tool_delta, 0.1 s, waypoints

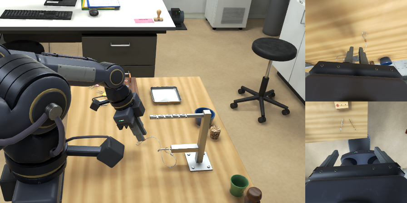R -118 423 300, 0 100 0, 14 0 -99, 110. L 4 674 818, 43 90 -1, 20 -9 98, 16. Camera 742, 3 56 83, 100 -6 0

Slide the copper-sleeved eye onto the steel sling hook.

R500500500500500500500 L499527512496527461500
